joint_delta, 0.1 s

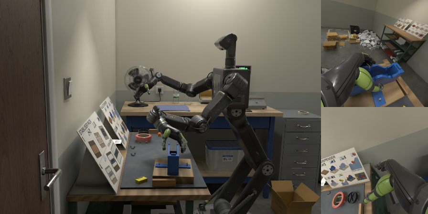R joints 44 55 -16 77 86 -69 41, 585 -374 265, 13 79 -59, 92 -32 -22, 96, tips 15 -12 123, 21 106 124, 4 106 125, -13 107 122, -28 104 102. L joints 39 5 24 70 -74 -110 142, 431 544 133, 8 75 -66, 99 -13 -2, 69, tips 15 -4 125, 21 -89 126, 4 -89 126, -13 -89 122, -28 -97 106. Torso joints 473. Base. Camera 571 1881 556, -6 -98 -17, -100 5 2

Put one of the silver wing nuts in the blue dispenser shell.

R500500500500500500500500t500500500 L500500500500500500500499t500500500i500500500m500500500r500499500l500504502 B500500500
